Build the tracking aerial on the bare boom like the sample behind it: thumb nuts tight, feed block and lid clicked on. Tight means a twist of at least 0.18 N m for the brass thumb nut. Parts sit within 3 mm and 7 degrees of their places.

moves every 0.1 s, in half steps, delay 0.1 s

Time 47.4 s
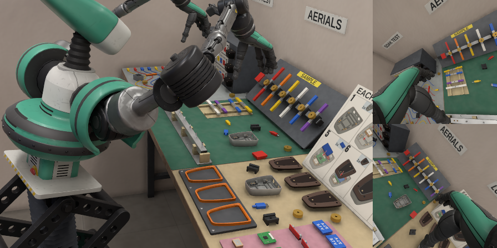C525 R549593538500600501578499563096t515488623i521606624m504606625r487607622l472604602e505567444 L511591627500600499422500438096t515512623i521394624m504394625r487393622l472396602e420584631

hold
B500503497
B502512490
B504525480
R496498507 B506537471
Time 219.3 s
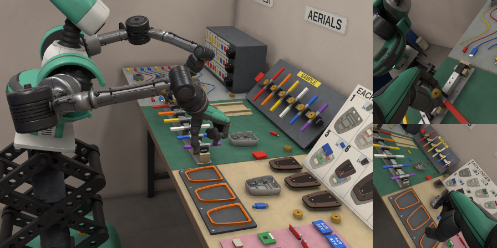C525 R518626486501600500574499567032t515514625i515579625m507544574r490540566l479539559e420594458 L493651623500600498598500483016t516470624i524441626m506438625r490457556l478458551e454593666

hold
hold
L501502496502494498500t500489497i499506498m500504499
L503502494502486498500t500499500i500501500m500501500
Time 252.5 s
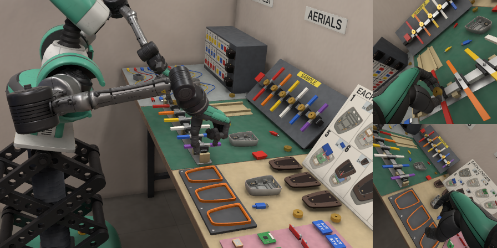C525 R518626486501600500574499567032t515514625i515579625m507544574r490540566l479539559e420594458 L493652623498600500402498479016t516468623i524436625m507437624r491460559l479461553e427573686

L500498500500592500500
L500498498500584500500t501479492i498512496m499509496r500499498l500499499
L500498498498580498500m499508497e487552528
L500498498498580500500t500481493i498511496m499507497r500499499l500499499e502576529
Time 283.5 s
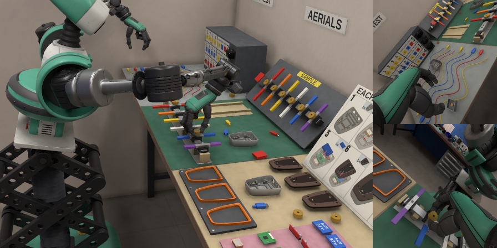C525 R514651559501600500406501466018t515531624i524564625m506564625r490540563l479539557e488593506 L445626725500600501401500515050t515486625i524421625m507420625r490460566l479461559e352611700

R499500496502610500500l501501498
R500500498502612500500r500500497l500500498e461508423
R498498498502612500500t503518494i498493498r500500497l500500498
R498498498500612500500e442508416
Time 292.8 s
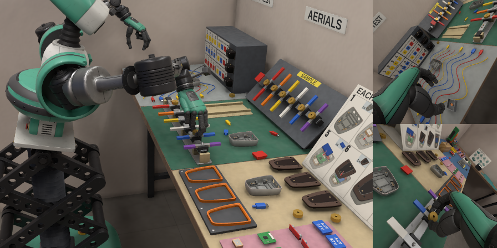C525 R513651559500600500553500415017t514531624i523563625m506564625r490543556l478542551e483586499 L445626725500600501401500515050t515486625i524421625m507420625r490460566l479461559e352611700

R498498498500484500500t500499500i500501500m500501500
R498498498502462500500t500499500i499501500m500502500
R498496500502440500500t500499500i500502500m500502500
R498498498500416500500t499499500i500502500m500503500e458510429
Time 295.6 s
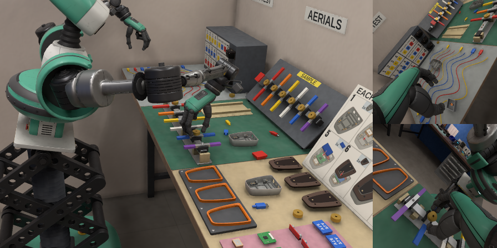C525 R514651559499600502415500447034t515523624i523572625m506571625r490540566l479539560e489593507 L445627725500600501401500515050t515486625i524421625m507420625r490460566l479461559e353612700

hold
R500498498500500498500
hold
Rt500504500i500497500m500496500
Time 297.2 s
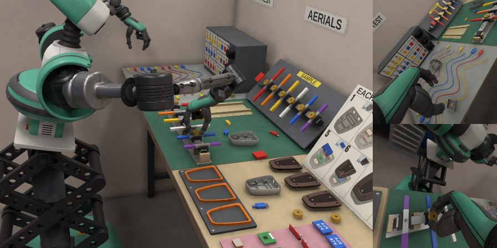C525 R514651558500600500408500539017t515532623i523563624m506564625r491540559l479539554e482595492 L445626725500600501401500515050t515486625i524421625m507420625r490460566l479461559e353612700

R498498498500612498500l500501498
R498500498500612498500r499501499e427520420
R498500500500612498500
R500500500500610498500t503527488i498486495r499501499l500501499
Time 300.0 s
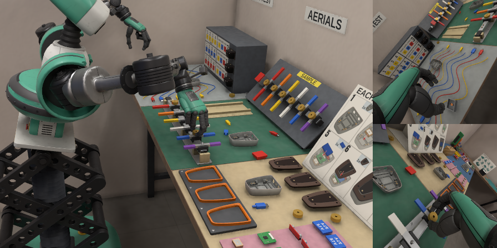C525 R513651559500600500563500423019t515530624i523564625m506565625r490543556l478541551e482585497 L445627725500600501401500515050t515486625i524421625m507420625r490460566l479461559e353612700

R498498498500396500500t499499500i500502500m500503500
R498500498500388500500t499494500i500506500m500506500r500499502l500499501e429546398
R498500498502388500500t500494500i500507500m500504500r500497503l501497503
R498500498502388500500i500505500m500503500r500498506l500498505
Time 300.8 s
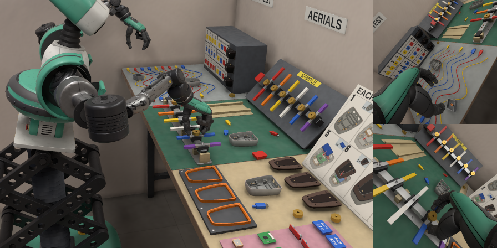C525 R513651558500600499583501556034t515523624i523571625m506571625r490541561l478539556e457602467 L445626725500600501401500515050t515486625i524421625m507420625r490460566l479461559e353612700

R502498498504406499500r500500502l501500502
R502498498502406500500r500500502l500500502
R502498500502402500500r500500502
R502500500502396500500r500500502e557476539
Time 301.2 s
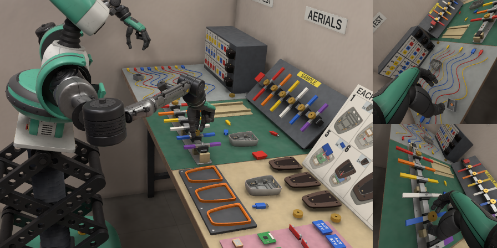C525 R513651558501600499529500596034t515523624i523571625m506571625r490540564l479539558e458603467 L445626725500600501401500515050t515486625i524421625m507420625r490460566l479461559e353612700

R502500500502392500500
R502498500502390500500
R502500502502388500500e570478574
R502500502500388500500
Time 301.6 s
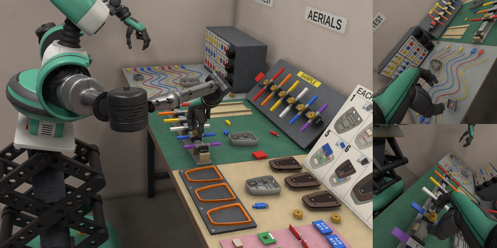C525 R514651558500600500453500588034t515523624i523571625m506571625r490540566l478539559e471599477 L445626725500600501401500515050t515486625i524421625m507420625r490460566l479461559e352612700

R502498502500388498500
R500500502500388500500e548486580
R500502500498390500500e540480579
R500502500498390498500
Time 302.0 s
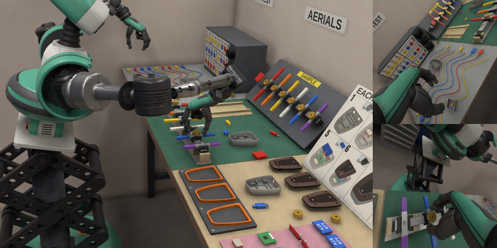C525 R514651559500600502403499526034t515523624i523571625m506571625r490540566l478539559e483596494 L445627725500600501401500515050t515486625i524421625m507420625r490460566l479461559e352611700

R500502500498388498500e521488558
R500500500498396498500
R500498500498434498500
hold
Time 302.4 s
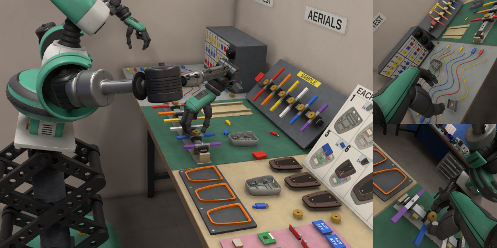C525 R514651559500600502414500449034t515523624i523571625m506571625r490540566l478539559e488593506 L445626725500600501401500515050t515486625i524421625m507420625r490460566l479461559e352611700

R502500498498496500500
hold
hold
R498500500500502498500t500502500m500498500
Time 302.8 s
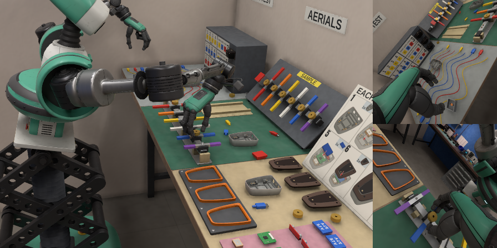C525 R514651559499600501420500440034t515523624i523571625m506571625r490540566l478539559e489593508 L445626725500600501401500515050t515486625i524421625m507420625r490460566l479461559e352611700

R498500500500504498500t500508500i500494500m500492500
R500500500500508500500t500511500i500490500m500489500
R500500500500514500500t500506500i500490500m500495500
R500500500500530500500t500501500i500497501m501500500e497500491
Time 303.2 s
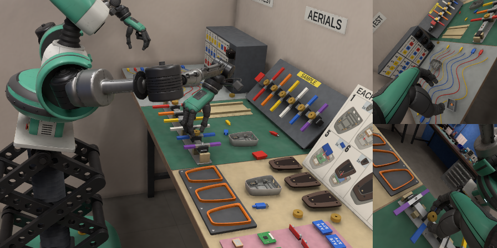C525 R514651559500600501418500443021t515529624i523566625m506565625r490540566l478539559e489593507 L445626725500600501401500515050t515486625i524421625m507420625r490460566l479461559e352611700

R500500498500548500500t501506498i500500499m500496498
R500500498500576500500t502519494i499495498m500490496r500500497l501501498e489504468
R500500498500598500500t503524492i498491497m499487495
R500498498502610500500t503523492i498490497m499487495r500500497l501501497e472510435
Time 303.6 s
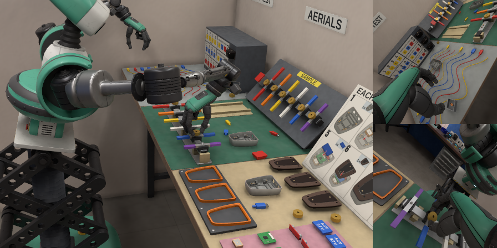C525 R514651559500600500403500475018t514531624i524564625m506564625r490540565l479539559e488594504 L445626725500600501401500515050t515486625i524421625m507420625r490460566l479461559e353612700

R498498498502612500500t504525490i498488496m499486494r500500497
R498498498500612500500t504528488i498486495m500485493l500500498e450506417
R498498498500612500500t504529487m500484493r500500497l500500498
R498498500500612498500i498486495l500500498
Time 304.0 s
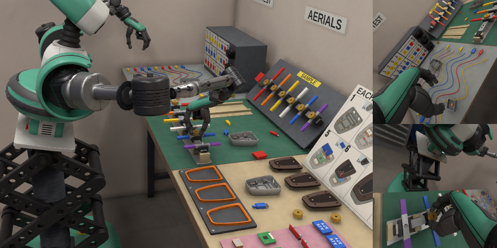C525 R514651558500600500415500553016t515533624i524563625m505563625r490541561l479540555e480596489 L445626725500600501401500515050t515486625i524421625m507420625r490460566l479461559e352611700

R498498500502612498500r500501497l500501498e427516420
R498498500502612498500
R496500499500612500500r500501498l500501498
R496500499500606500500
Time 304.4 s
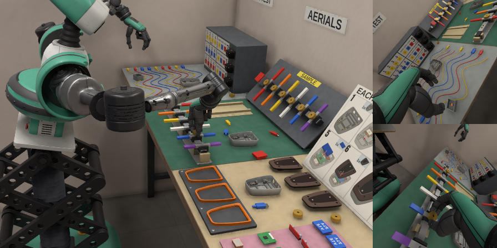C525 R514651558501600500481500598015t515533624i524563625m506563625r490541558l478541553e466599473 L445626725500600501401500515050t515486625i524421625m507420625r490460566l479461559e352611699

R498498502500598500500r500501498l500501498
R498498502500594498500
R498498502500594498500
R500498502500594500500
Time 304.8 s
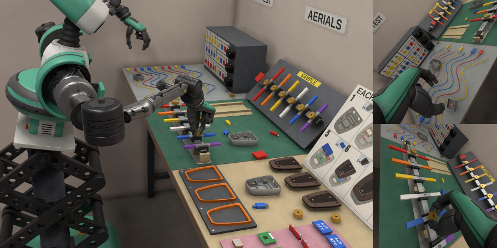C525 R513651558501600500552499585015t514533623i524563625m506563625r490542556l478542551e456604466 L445626725500600501401500515050t515486625i524421625m507420625r490460566l479461559e352611699

R500500500498598500500
R500500500498602500500
R502498500498608500500t507528488i497485495r499501500e570448559
R502498500500612500500
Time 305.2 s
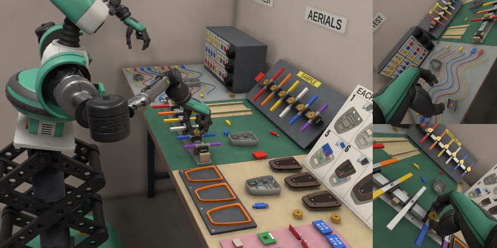C525 R513651558501600500595499531015t513533623i525563625m506564625r490542556l478542551e461601469 L445626725500600501401500515050t515486625i524421625m507420625r490460566l479461559e352611699

R502498500498614500500e583440594
R502498500498614502500e574440607
R502498498498616502500t509527489i496487495
R500498498500608500500t512526489i496488495m500485493e545472588
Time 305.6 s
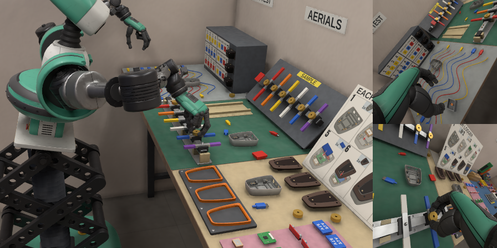C525 R513651559500600500588500452015t510533623i525562625m506563625r490543556l478542551e477589487 L445626726500600501401500515050t515486625i524421625m507420625r490460566l479461559e352611700

R500498502500568500500
Rt515523491m500491496
R500500500500496500500t516523491
R500500500t516523491i497485495
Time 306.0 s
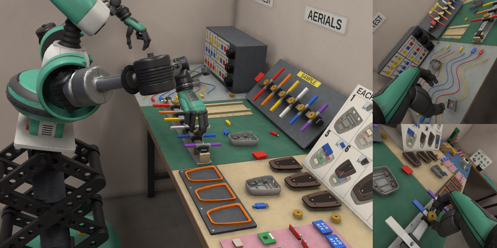C525 R513651559500600500553500415013t508534623i524564625m507560624r490543556l478542551e483585499 L445627725500600501401500515050t515486625i524421625m507420625r490460566l479461559e353612700

Rm499493497 L500502500
hold
Ri498484494m500496498
R506500503502498500500t510518494i498488496m500497499
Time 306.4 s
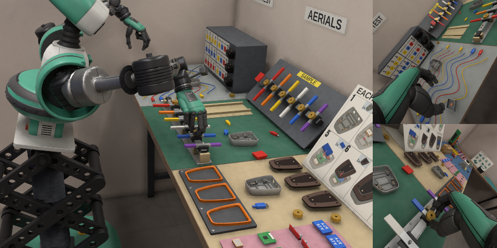C525 R512651558501600500556499417012t512534623i523565625m506557623r490543556l478542551e483585498 L445627725500600501401500515050t515486625i524421625m507420625r490460566l479461559e352612700

R507500505504494501500t504506499i499496499m500499500
R509500509504484499500t500499500i500501500m500501500
R509498507504462499500i500501500m500501500
R507498507502438500500t501498500i500501500m500502500
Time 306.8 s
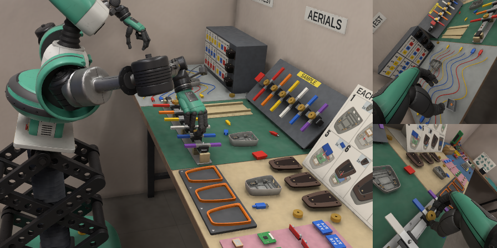C525 R513651558501600500560500420014t511533623i523566625m506558624r490543556l478542551e482585497 L445626725500600501401500515050t515486625i524421625m507420625r490460566l479461559e353612700

R505498505502416500500t502498500i500501500m500502500e458514429
R503498505502400500500t502494500i500505500m501507500r500499501l500499501
R503496505502392498500t503491501i500507500m501512501r500500503
R500500502502390500500t504491501i500504500m501511501r500499504l501498505
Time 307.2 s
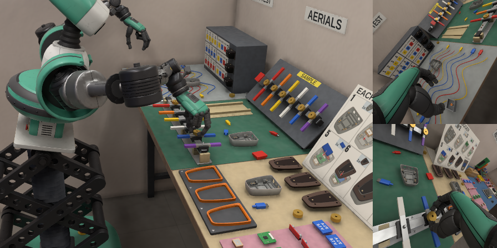C525 R514651559499600501593501464022t511529623i523569625m505563624r490543556l478542551e474589484 L445627725500600501401500515050t515486625i524421625m507420625r490460566l479461559e353612700

R498502500502392500500t503495501i501500500m501506501r500497504l501499503e425556425
R498502498502392498500t501499500m500501500r500498506l501499506
R500500498502396498500t500501500m500499500
R502498498504402499500l500499504
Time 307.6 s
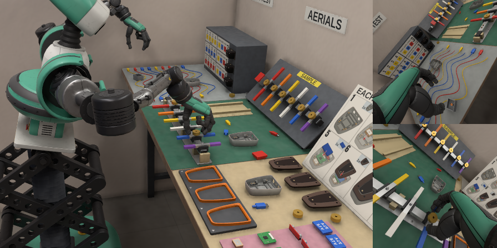C525 R514651559499600500591501541036t515521624i524572625m507572625r490540562l478540555e460600469 L445626725500600501401500515050t515486625i524421625m507420625r490460566l479461559e352612700

R502498500504434499500r500500502
R502498500504472499500
hold
Rl501500500
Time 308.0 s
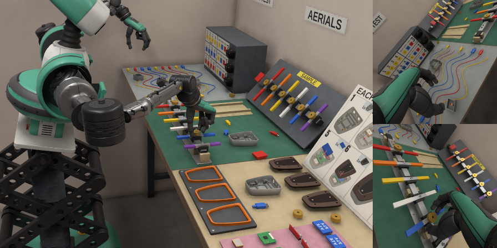C525 R514651559500600501562500578035t515522624i524571625m506572625r490540566l478539559e456604466 L445627725500600501401500515050t515486625i524421625m507420625r490460566l479461559e352612700

hold
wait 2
R498502500
R498502500498500500500
hold
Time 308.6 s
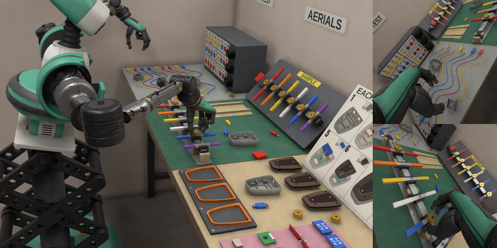C525 R514651559500600501562499578035t515522624i524571625m506572625r490540566l479539559e456604466 L445627725500600501401500515050t515486625i524421625m507420625r490460566l479461559e352612700

hold
R498498500
R496498497
hold
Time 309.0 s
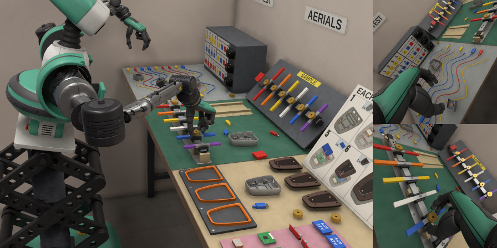C525 R514651559500600500562500579035t515522624i524571625m506572625r490540566l479539559e456604466 L445627725500600501401500515050t515486625i524421625m507420625r490460566l479461559e352612700

hold
hold
R500498500502502500500t500506500i500494500m500495500
R500498500500504500500t500511500i500489500m500489500
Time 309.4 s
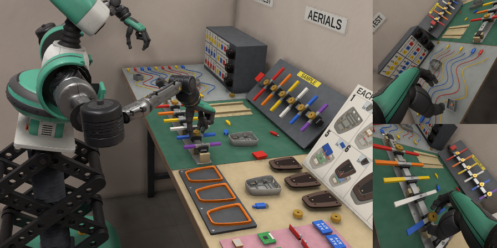C525 R513651558500600500562500578034t515522624i524571625m506571625r490540566l479539559e456604466 L445627725500600501401500515050t515486625i524421625m507420625r490460566l479461559e352612700

R500500500500510500500t500504500i499498500m500499500
R500500500500518500500t501514496i499493498m500494498r500500498l500500499
R500500500500526500500t503526490i498488496m499489495r500500497l500500497
R500498500500532500500t504533485i498483494m499484493l501500497
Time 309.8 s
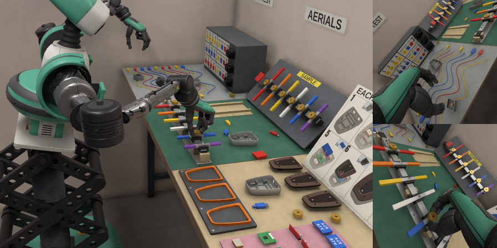C525 R513651558500600501570500572019t515531624i524564625m506565625r490540565l479539559e456604466 L445627725500600501401500515050t515486625i524421625m507420625r490460566l479461559e353612700

R500498500500534500500t504531487r500500497l501501497
R500498500500536500500i497484494m500484493r500500497e509488507
R500498502500536500500l500501498
R500498500500536500500t507530487r500500497l500500498
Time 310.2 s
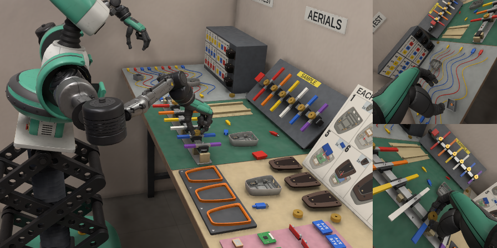C525 R513651558500600501585500552015t512533623i525562625m506564624r490540561l479540555e457603466 L445626725500600501401500515050t515486625i524421625m507420625r490460566l479461559e352612700

R500500500500536500500t509527489i497487495m499485494l500500498
R500498500500536500500t511530487i497486495m498483493r500501497l500501498e518480517
R500498500500536500500l500501498
R500498498500534500500t514530487
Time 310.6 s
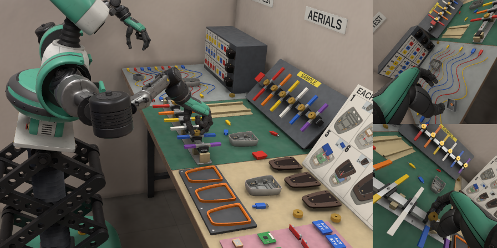C525 R513651559500600502596500529014t508534623i525561624m506564625r490541558l478541553e460600469 L445627725500600501401500515050t515486625i524421625m507420625r490460566l479461559e352611699

R500498498498526500500r500501499l500501499
R500500500500494500500
Rt517530486i496486494r500501499
hold
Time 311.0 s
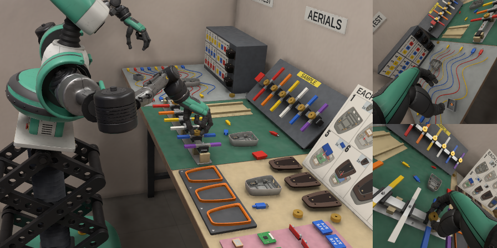C525 R513651559500600502598500522014t509534623i525561624m505564625r490542557l478542551e463598471 L445627725500600501401500515050t515486625i524421625m507420625r490460566l479461559e352611699

hold
Rt516530486i496485494r499501499
Rt512522492i497489496m501488495
R500498500t503507498i499497499m500496499r501500500
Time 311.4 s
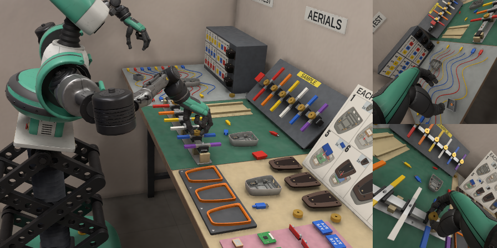C525 R513651559500600502597500523014t510534623i525561624m505564625r490542556l478542551e462599470 L445627725500600501401500515050t515486625i524421625m507420625r490460566l479461559e352611699

Rt499500500i500501500m500501500r501499500
R500498500t500499500i500502500
Rt501499500i500502500m500502500
Rt501499500i500502500m500502500
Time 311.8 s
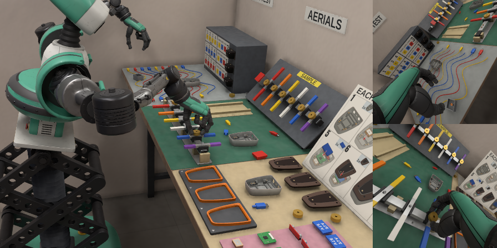C525 R513651559500600502597500523019t508531623i525563625m505566625r491542556l478542551e462599470 L445627725500600501401500515050t515486625i524421625m507420625r490460566l479461559e352611699

R503496496t502493500i500507500m500506500r500499502l500499501
R510486487t505486500i499513500m500511500r499501504l501498503
R520480473500502500500t505484500i499514500m501513500r499500505l501497504
R539482447500508500500t504490500m501508500r500499503l501499505
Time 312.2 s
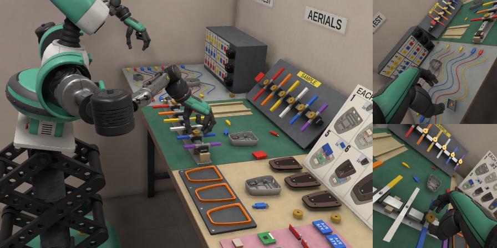C525 R515649557500600502597500522038t512521624i525573625m505575625r490542559l478540553e461599470 L445627725500600501401500515050t515486625i524421625m507420625r490460566l479461559e352611699

R556488426500514500500m501502500r500498504
R566494413500516500500t501500501i499501501r500498503l500500502
R569496409498518500500r500500502l500500502
R569498409498520500500r500500502
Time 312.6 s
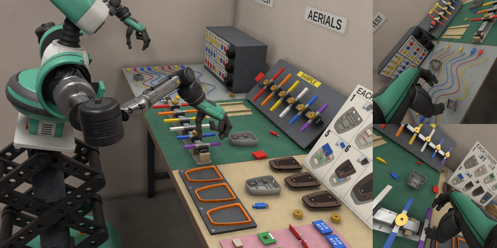C525 R527647541500600502599500513050t515514624i524580625m506579625r490539564l479539557e455603465 L445627725500600501401500515050t515486625i524421625m507420625r490460566l479461559e352611699

R569500409498520500500l500500502
R569500409500520498500r500500502
R569502409500520498500r500501501
R569504409498520500500
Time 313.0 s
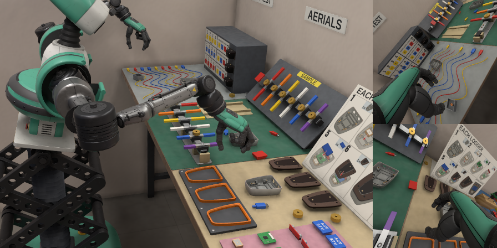C525 R542647522500600502600500498049t515515625i524579626m506579625r490540566l478539559e453605464 L445627725500600501401500515050t515486625i524421625m507420625r490460566l479461559e352611699

R568504411498520500500e513490506
R568506411498520498500e519486509
R569506409498520498500e522484512
R569508409498520500500e530486517
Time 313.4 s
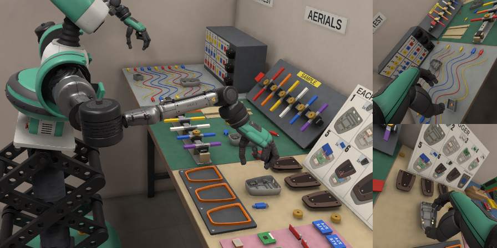C525 R556648502500600502599500483049t515515625i524579626m506579625r490540566l478539560e455604465 L445626725500600501401500515050t515486625i524421625m507420625r490460566l479461559e352611699

R570510412498520500500e537486522
R570514412498520498500e542484527
R568516415498520498500e545484535
R556520428498516498500
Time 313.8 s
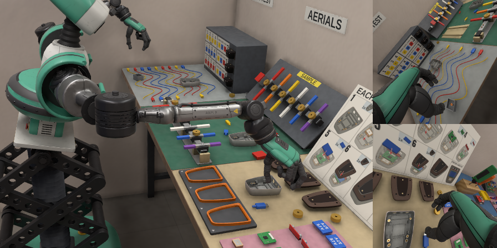C525 R571651483500600501595500469049t515515625i524579626m506579625r490540566l478539560e463600470 L445627725500600501401500515050t515486625i524421625m507420625r490460566l479461559e352611699

R545524444498510498500
R528526466498506498500
R514526486
R505516497
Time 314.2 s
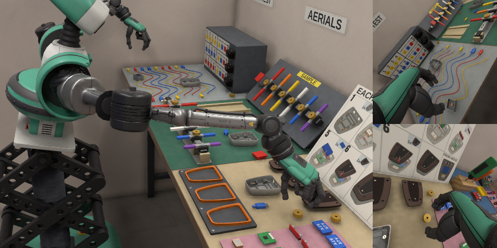C525 R579656472501600501593500462049t515515625i524579626m506579625r490540566l478539560e471600477 L445627725500600501401500515050t515486625i524421625m507420625r490460566l479461559e352611699

hold
hold
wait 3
R502498502
hold
